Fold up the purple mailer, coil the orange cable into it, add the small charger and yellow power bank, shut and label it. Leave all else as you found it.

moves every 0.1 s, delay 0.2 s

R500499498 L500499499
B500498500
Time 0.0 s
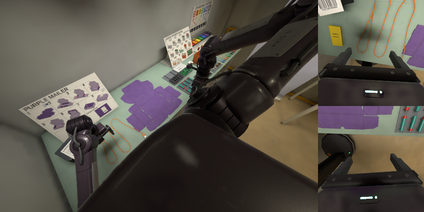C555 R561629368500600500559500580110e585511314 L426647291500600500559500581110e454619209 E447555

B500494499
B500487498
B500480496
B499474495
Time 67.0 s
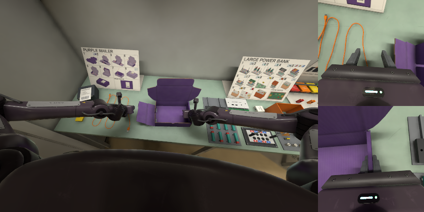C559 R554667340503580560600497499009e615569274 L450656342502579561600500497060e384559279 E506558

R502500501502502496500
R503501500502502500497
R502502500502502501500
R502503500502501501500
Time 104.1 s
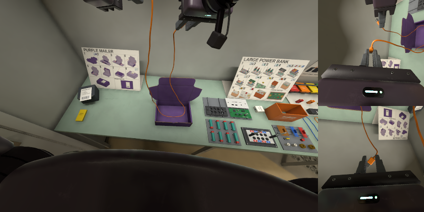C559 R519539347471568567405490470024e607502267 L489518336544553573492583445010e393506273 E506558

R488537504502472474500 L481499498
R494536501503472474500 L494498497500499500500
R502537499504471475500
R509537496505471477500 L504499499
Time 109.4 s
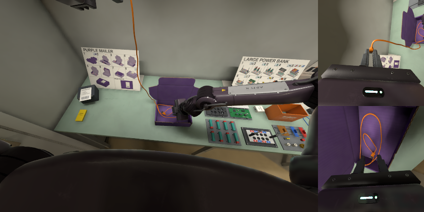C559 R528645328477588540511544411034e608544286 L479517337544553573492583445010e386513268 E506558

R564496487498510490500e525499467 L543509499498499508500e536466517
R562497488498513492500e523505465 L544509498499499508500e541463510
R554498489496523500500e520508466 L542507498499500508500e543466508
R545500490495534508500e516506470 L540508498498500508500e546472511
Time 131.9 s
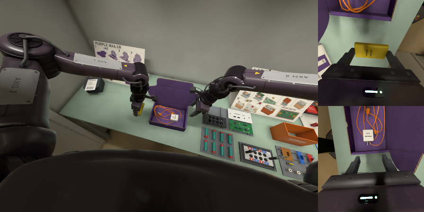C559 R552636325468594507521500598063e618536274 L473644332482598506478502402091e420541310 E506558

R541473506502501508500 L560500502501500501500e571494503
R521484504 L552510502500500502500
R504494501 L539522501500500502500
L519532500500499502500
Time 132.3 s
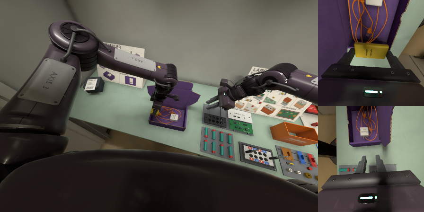C559 R570625327451586511522500598026e629540252 L499644333480598506478502402091e448537314 E506558

L503536499500499502500
L498534499
L498528499
L498521499
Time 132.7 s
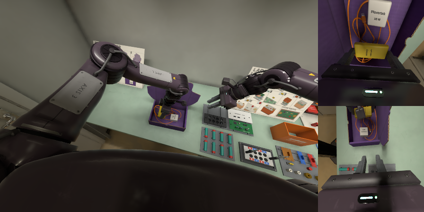C559 R570624327451587511521500598026e629540251 L507658333476597504479499402091e464548312 E506558

L499515499
L499509499
L499505499500500500512
L499504499
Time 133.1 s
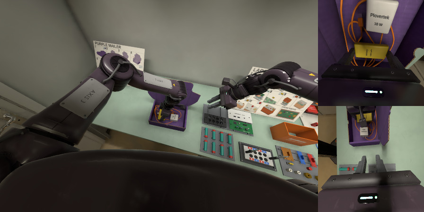C559 R571624327451587511521500598026e629540251 L507667333476597505479500402091e467555311 E506558

R499500500
hold
hold
hold
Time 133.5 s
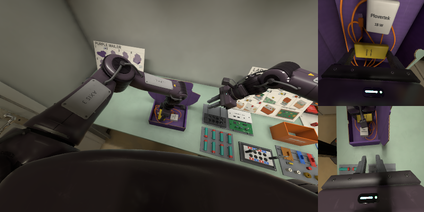C559 R571624327451587511522500598026e629540252 L507667334475597505479500402094e468556312 E506558

hold
hold
hold
hold
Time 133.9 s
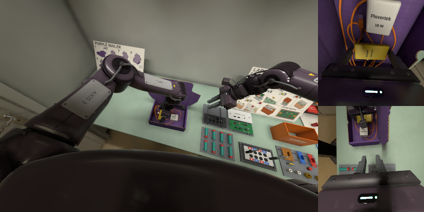C559 R571624327451587511521500598026e629540251 L507668333476597505479500402103e468556311 E506558

hold
hold
hold
R498499499 L498499498
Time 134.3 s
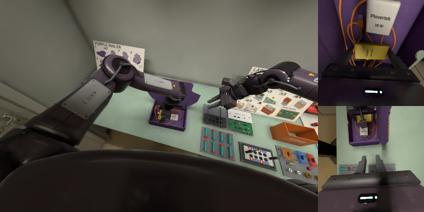C559 R571624327451587511521500598026e629540251 L507668333476597505479500402103e468556311 E506558

R497499499
hold
hold
hold
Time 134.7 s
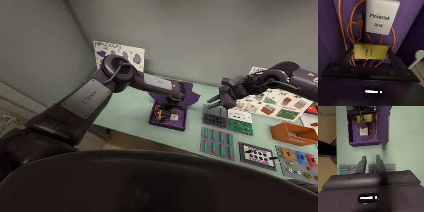C559 R570624327451587511521500598026e629540252 L507668333476597505479500402103e467556311 E506558

R498497502500500500503 L504476497
R497495506 L509454496500500499500
R496494508 L505446498499500496500
R495495507499500500500 L497451499498500491460e467465507
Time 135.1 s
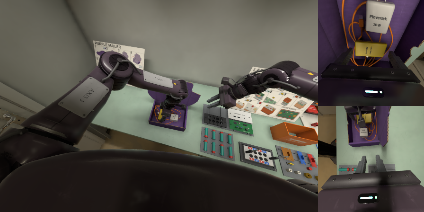C559 R570624328451587511521500598026e629540252 L509661332476597505479500402103e467554311 E506558

R495495507499500500503 L484462503496500483460e444466506
R496495507 L473474505494500476460
R496495506 L467478505493500473460
R496494506 L466477506493500471460
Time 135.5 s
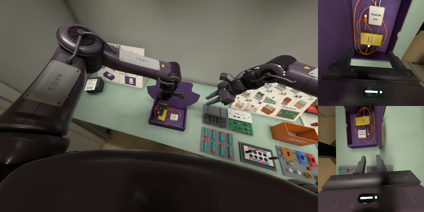C559 R568622332451587510521501598029e627538256 L506643333495600501479500402091e451538314 E506558

R497495506 L466475507493500469460
R497495507 L468472511492500466500e425511463
R497495507 L472469515492500463500
R497495508 L480470520491500461500
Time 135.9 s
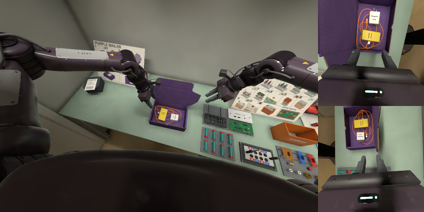C559 R568620335451587510521501598029e627537258 L492632337539592491479499402056e412538305 E506558

R497495508499500500500 L490471524491500461500
R498495509 L499471528491499461500
R498495509 L504470531490499461500
R497495507 L505470532490500461500
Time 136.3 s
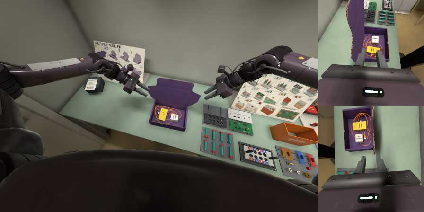C559 R567618339451587509521502598029e626537262 L486619347582554482479500402030e394547293 E506558

R497495506 L504473528491500465500
R499497503 L502485515495500479500
L501496503498499492500
hold
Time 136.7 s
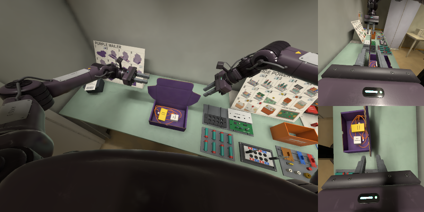C559 R566616342451587509521502598029e624535265 L487607359597504478478498402030e400565295 E506558

hold
L501499499
hold
R500500500 L501500500
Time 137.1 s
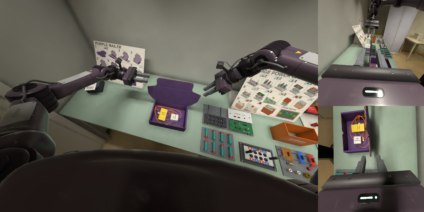C559 R566616342451587509521502598029e623535266 L487607360598500479479498402030e401569295 E506558

R501500500 L502500500
hold
hold
hold
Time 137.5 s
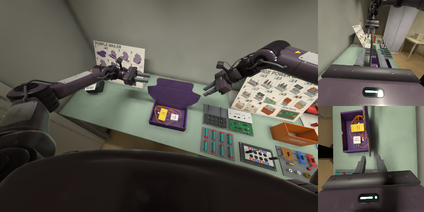C559 R566617343451587509521502598029e623535266 L488607360598500479479498402030e402569295 E506558

R493511499500500500495 L514499494500500500496
R486523499501500500500 L529499490
R483529500e493509514 L535500488
R485526500502500500500e492507513 L532499489
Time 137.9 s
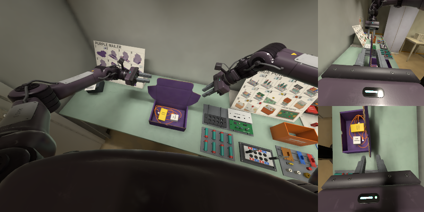C559 R564620343451587509521502598029e623536267 L492607359598500479479498402030e402569296 E506558

R490515499501500500476e495506509 L519499493501500500474
L506499496
hold
L499499498501500499500
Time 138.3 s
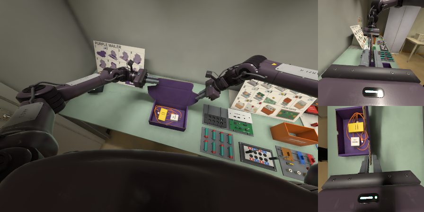C559 R559629343451587510521501598004e621540270 L503607355598500479479498402005e404572296 E506558

R500499501499500501500 L499500499510500498500
R500499503497500501500 L499500498521500495500
L498502494533500493500
L497504489542500491500
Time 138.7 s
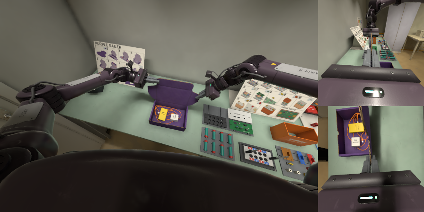C559 R559629344451587509521502598002e621540271 L503607355598500478478509403002e404572297 E506558

L497507487547500490500
L497509488549500489500
L497512490550500489500
R500499499 L498513492550500490500
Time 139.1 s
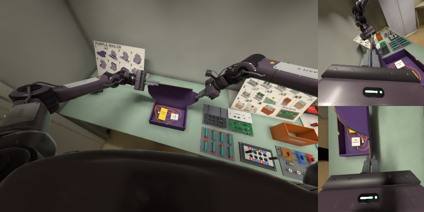C559 R559629344451587508521503598002e620540272 L502609351598500479484567427002e402570295 E506558

L499515495551500490500
L499515498551500490500
L500515500550499490500
L500514503549499490500e518507510
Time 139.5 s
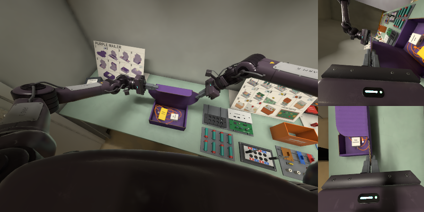C559 R559629344451587508521503598002e620540272 L501615349598500478499600494002e402570296 E506558

L501512505546500490500
L501510506541500491500
L501506505532499493500
L501503503522499496500
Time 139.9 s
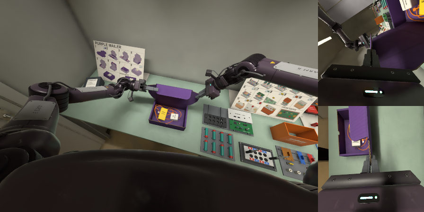C559 R559629344451587508521503598002e620540272 L501621350598499478514579560002e409572299 E506558

L500501501511499498500
L499499498501500500500
L498496495484500504500
L498492492468499508500
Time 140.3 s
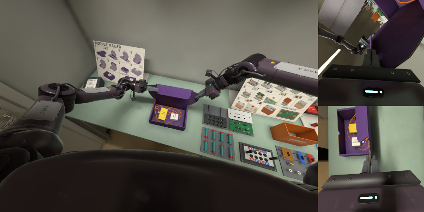C559 R559629344451587508521503598002e620540272 L502622352598500479517560578002e412574300 E506558

L498489492457499510500
L498487493453500510500
L498486495455499510500
L499487497460499509522
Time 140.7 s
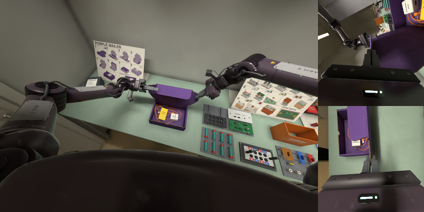C559 R559629344451587508521503598002e620540272 L501619349598500478508592538002e407571299 E506558

L499490499468499507500
L499492499475499505500
L499494499483499504500
L496496501489499503524
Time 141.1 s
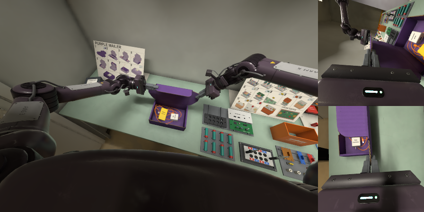C559 R559629344450587508521503598002e620540272 L501614349598500478496599483002e403569296 E506558

L477496507493500501500
L460497512494499503500
L467499513488493514500
L485501510481487524500
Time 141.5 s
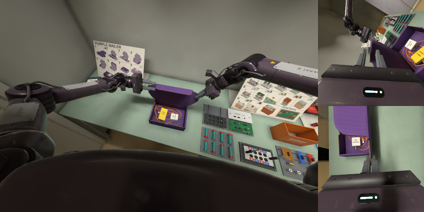C559 R559629344450586508521504598002e620540272 L494613351598501479492594467026e400568295 E506558

L494502507478484529500
L494503507477483530503
L494503508476484530500e503464508
L493504508476484531500
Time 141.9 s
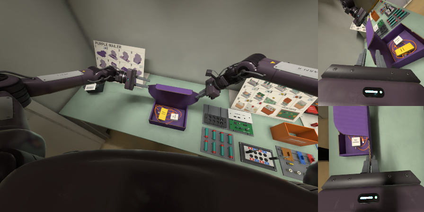C559 R559629344451587508521503598002e620540272 L488614356595531494472573438026e393555291 E506558

L493502508477484531500
L493501506477484530503
L493500505476484530500
L493500504478485528500
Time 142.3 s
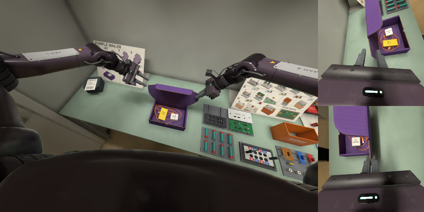C559 R559629344450587508521504598002e620540272 L484615360573569496467530411029e396541295 E506558

L496499502486491518500
hold
hold
hold
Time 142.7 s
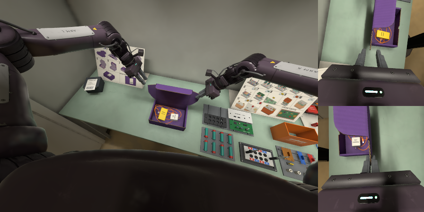C559 R559629344450586507521504598002e619540272 L481615361548587487480496402029e411531304 E506558

hold
hold
R499499498 L500499498
L499499497
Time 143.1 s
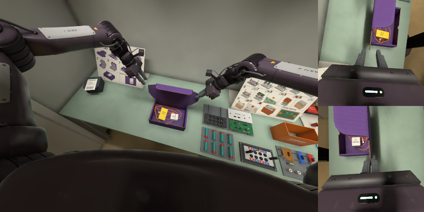C559 R559629344451587508521503598002e620540272 L482615361548587486479496402029e412531304 E506558

hold
hold
hold
L507513498500501500495
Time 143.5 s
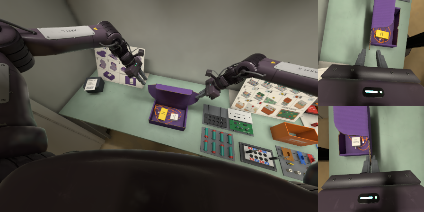C559 R559629343451587508521503598002e620540271 L482615361548587486479496402029e412531304 E506558

L515526497
L518531497500501500500
L516528498e516513510
L509517497e511506506
